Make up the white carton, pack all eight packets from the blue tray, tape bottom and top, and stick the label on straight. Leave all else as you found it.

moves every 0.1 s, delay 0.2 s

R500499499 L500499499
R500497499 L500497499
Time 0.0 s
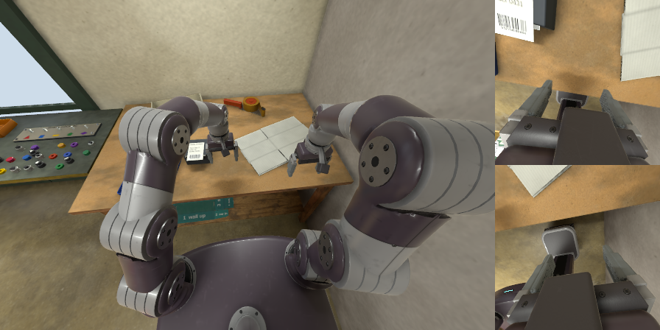C553 R548621334500600500599500513094e541530274 L471637362499600501599501514094e458547303

R499493499e500493500 L500493499e500493500
R499486499e500486501 L499486499e500486500
R499480499e500480500 L499480499e500481500
R500476498e500479499 L500475499e500479499
R500474499e500478498 L500473499e500477499
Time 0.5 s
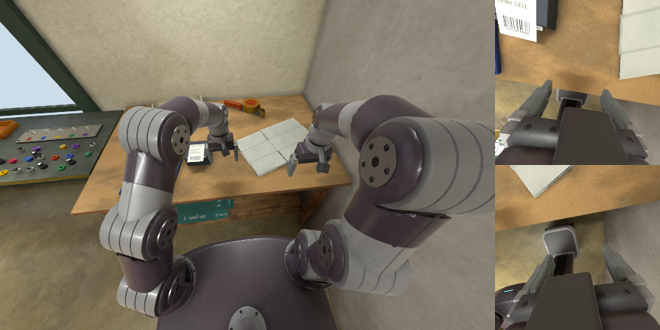C553 R548620334500600500599500513094e541531274 L471636362499600501599501514094e458548302

R500475499e500478500 L499476499e500478500
R499475499e500476500 L499476499e500478500
R499477499e500477500 L500477499e500477500
R500478499e500479500 L500478499e500478500
R500478499e500479500 L500479499e500479500
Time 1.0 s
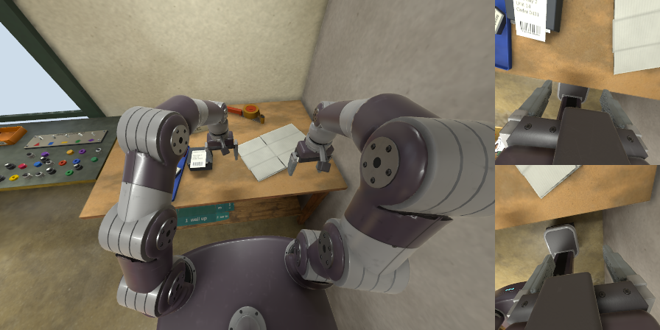C553 R548619334500600500599500513094e541529273 L471635362499600501599501514094e458546302

R500478499e500478500 L499477498e500479500
R499477499e500478500 L499477498e500478500
R499478499e500479500 L500478499e500479500
R499479499e500480500 L500479500e500480501
R500478499e500479500 L500479499e500479500
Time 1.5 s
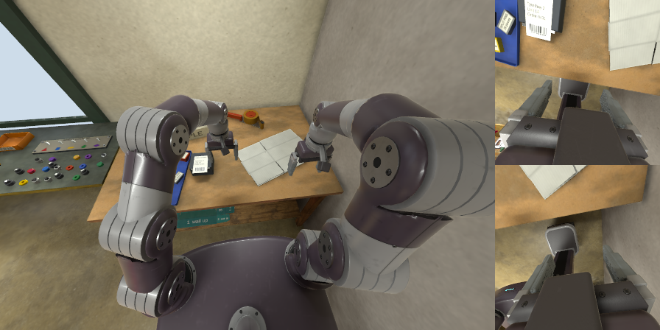C553 R548619334500600500599500513094e541530273 L471635362499600501599501514094e458547302

R500481498e500480501 L499482498e500480501
R500487498e500483502 L499486498e500483502
R499494499e500491502 L499493499e500491502
hold
hold
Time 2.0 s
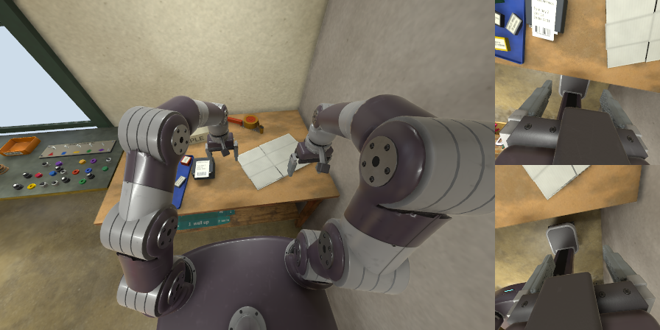C553 R548621335500600500599500513094e541529274 L471637362499600500599501514094e458547303

hold
R500498498
hold
L500499499 B501499505
B503496515
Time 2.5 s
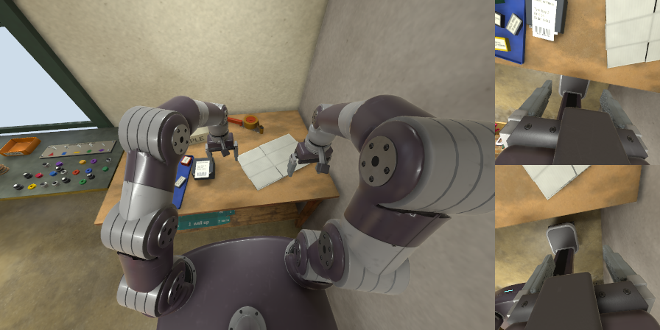C553 R548620334500600500599500513094e541529274 L471637362499600501599501514094e458547303

B505491527
B507488539
B509485550
B511482559
B513480566
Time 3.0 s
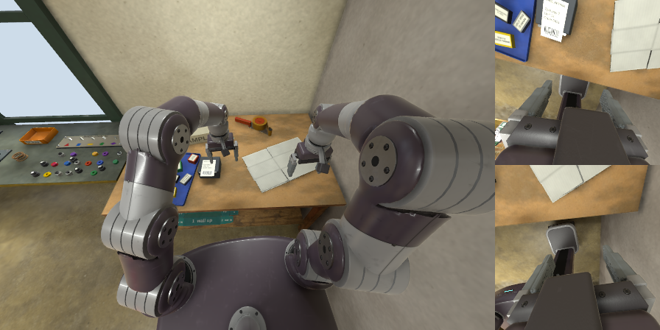C553 R548620335500600500599500513094e541529274 L471637362499600501599501514094e458547303

B514479572
B514478575
B515477577
B515477576
B515478575
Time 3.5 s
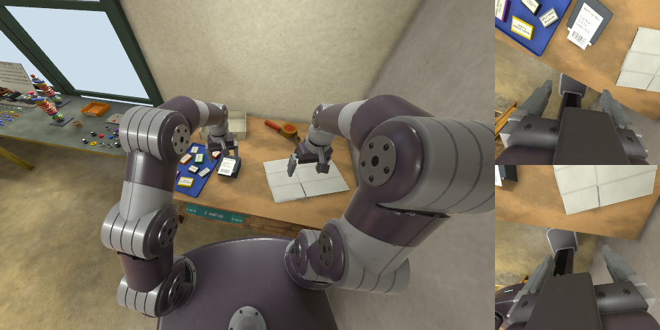C553 R548620334500600500599500513094e541529274 L471637362499600501599500514094e458547303

B513479570
B512481563
B511483557
B509487546
B506490535
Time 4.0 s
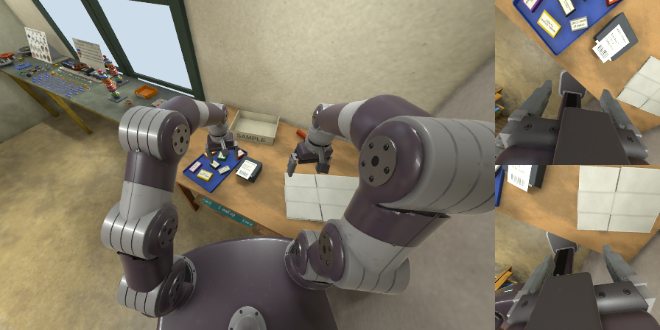C553 R548620334500600500599500513094e541529274 L471637362499600501599501514094e458547303

B504493523
B502497511
hold
B500500501
B500499503
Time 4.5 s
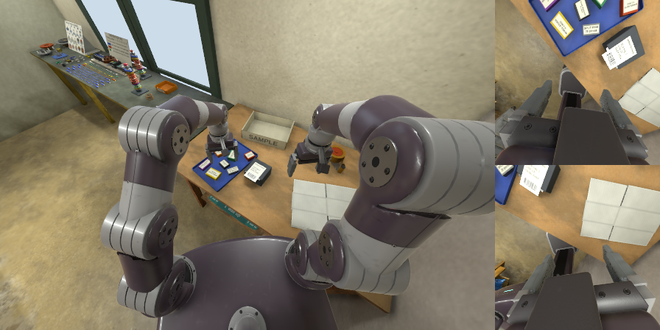C553 R548620334500600500599500513094e541529274 L471637362499600501599501514094e458547303

B501498505
B501498506
B501497507
B501497509
B502497511
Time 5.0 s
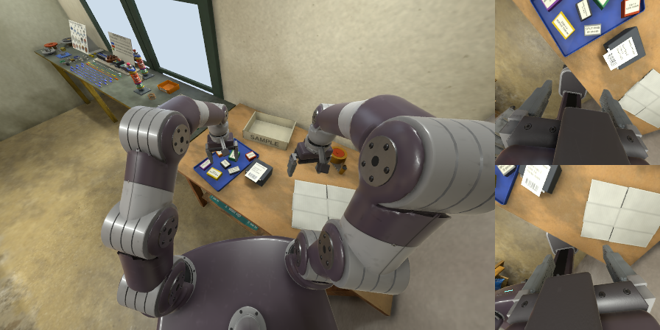C553 R548620334500600500599500513094e541529274 L471637362499600500599501514094e458547303

B502496512
B502496513
L500499499 B503496514
B503496515
B503495515
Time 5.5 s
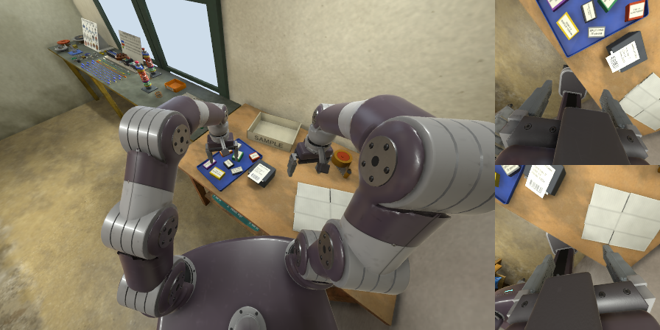C553 R548620334500600500599500513094e541529274 L471637362499600501599501514094e458547303

B503495516
B503495517
B503495517
B503494518
B503494518
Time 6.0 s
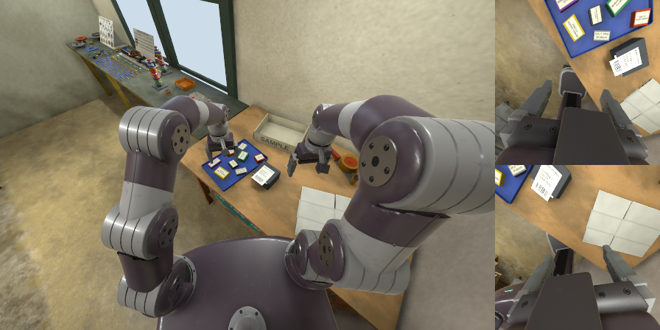C553 R548620334500600500599500513094e541529273 L471637362499600501599501514094e458547303

B503495518
B503495518
B503495517
B503494517
B503495516
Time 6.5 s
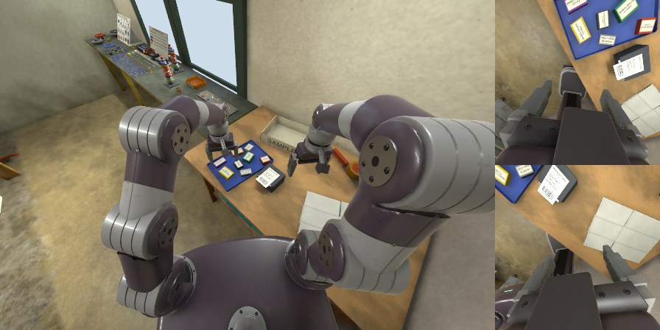C553 R548620334500600500599500513094e541529274 L471637362499600501599500514094e458547303

B503495516
B503495515
B502496514
B502496513
B502496512
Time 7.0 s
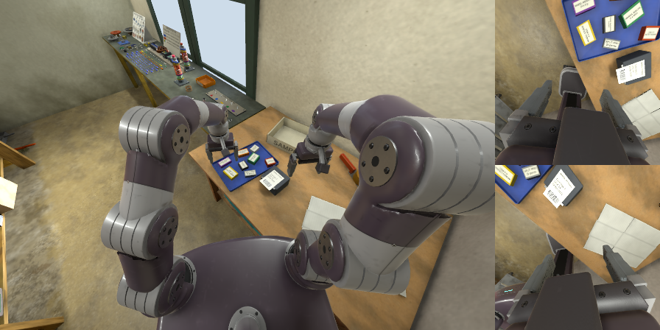C553 R548620334500600500599500513094e541529273 L471637362499600500599501514094e458547303

B502497511
B502497509
B502497508
B501498507
B501499505
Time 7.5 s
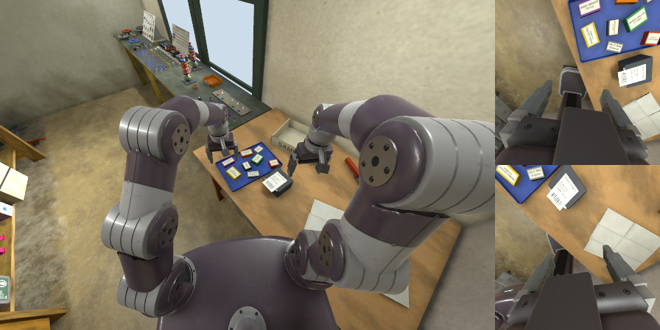C553 R548620334500600500599500513094e541529274 L471637362499600501599501514094e458547303

B501499504
hold
hold
hold
hold
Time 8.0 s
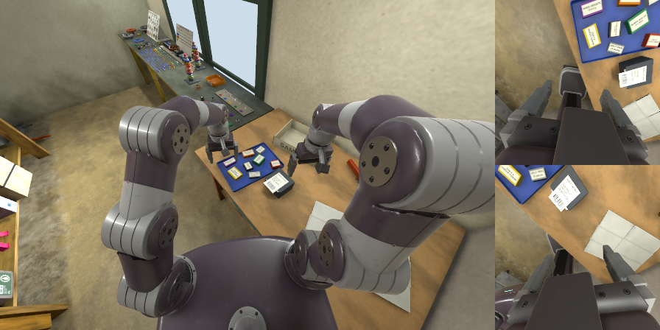C553 R548620334500600500599500513094e541529274 L471637362499600501599501514094e458547303

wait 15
R520513508504516498500
R540526517507533496500e509500526 Le500501500
R549531521509539497500
R550532521510539497492
R549531520511539497500
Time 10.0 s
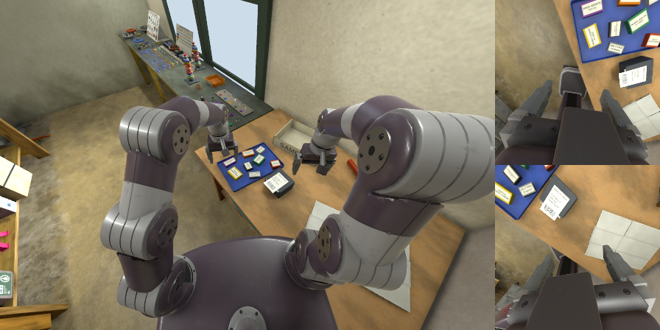C553 R559628339504600505598497482094e545531283 L471637362499600501599500514094e458547303

R549530520512539498465
R548530520513539500500
R549530520514539501500
R549530520515538501500
R550530520516538502500
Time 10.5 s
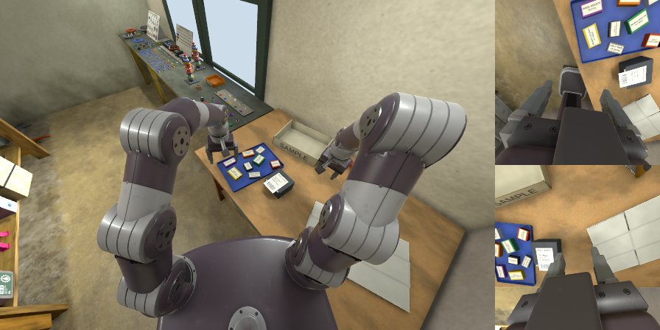C553 R588648352514597520556509417052e557540299 L471637362499600501599500514094e458547302

R549530520516538504500
R549530521517537505500
R549529521518536506500
R550529520519536507500
R550529520520536508500
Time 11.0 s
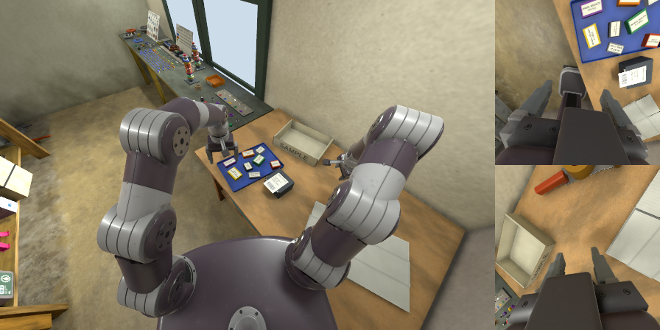C553 R611663362524592532497534406052e574556310 L471637362499600501599500514094e458547302

R548528520521534509500
R548528521521534511500
R548529521522533512500
R548528521522532512500
R545525519521529511500
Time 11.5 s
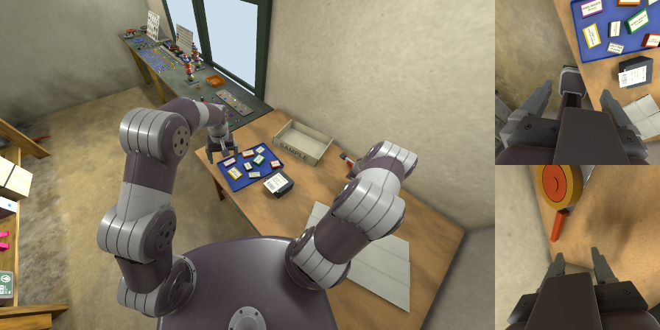C553 R641682375533582546432555451052e585586312 L471637362499600501599500514094e458547302

R528515512514518507500
R509504504506507502500
hold
hold
hold
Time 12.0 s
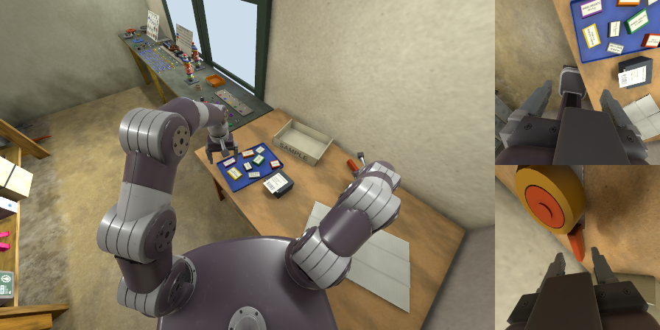C553 R653690380538577552417553484052e590601313 L470637362499600501599501514094e457547302

R500499499
hold
R500497498
hold
hold
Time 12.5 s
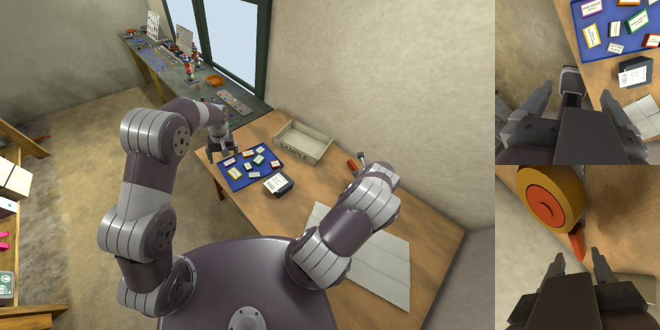C553 R653689380539576552417553484052e590601313 L471638362499600501599501514094e457547302

hold
R499499499
R502505501
R509515505
R512520508501499500500
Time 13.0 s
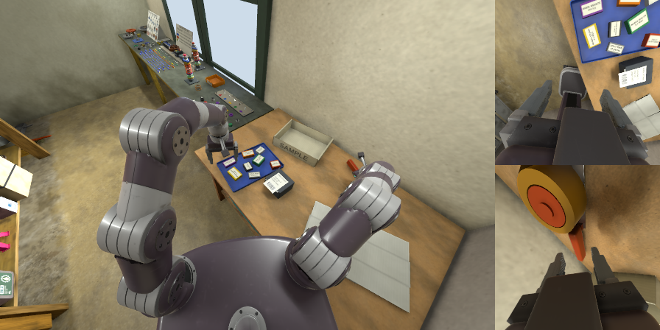C553 R654690380539576552417553484052e591602313 L471637362499600501599501514094e458547302

R511520510
R510516511
R508515511
R505511508
R502504503
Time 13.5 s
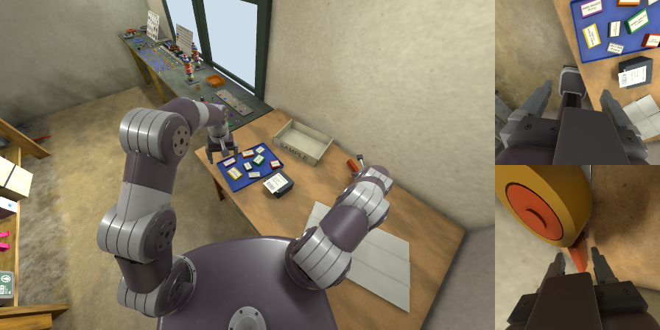C553 R659701386538576553417553483052e596615318 L471637362499600501599501514094e457547302

hold
R499498499500500500500
R499499499500500500497
hold
R499498498500500500497
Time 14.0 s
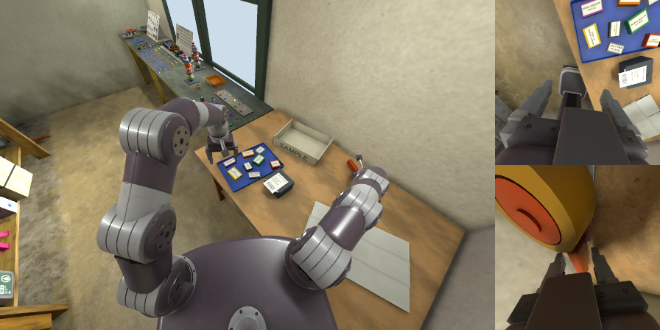C553 R660703387538576553417553483049e597617318 L471637362499600501599501514094e458547302

hold
R499498498500500500497
R499498499
R499498499500500499497
hold
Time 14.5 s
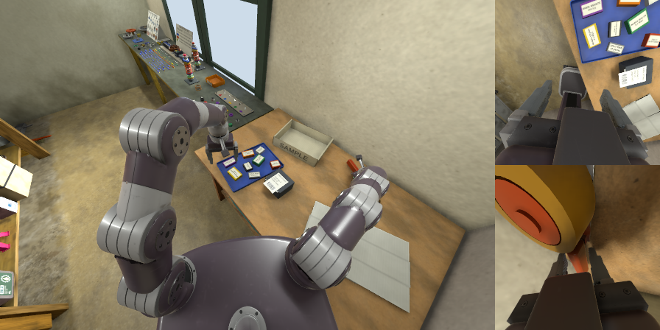C553 R660702387538576553417553483043e597617318 L471637362499600501599501514094e458547302

R499498499500500500497
hold
R498499498500500500497
hold
R498498498501500500497
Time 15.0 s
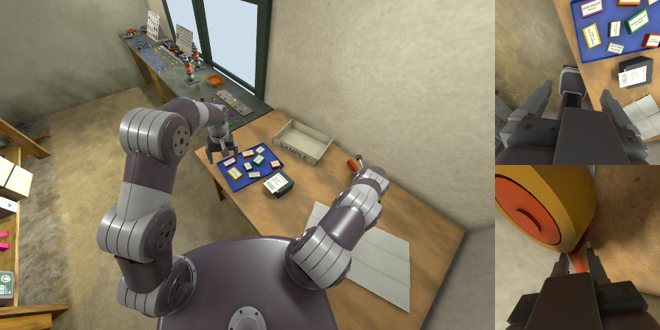C553 R660702387538576552417553483034e597617319 L471637362499600501599501514094e457547302

hold
R499499499500500500497
hold
hold
hold
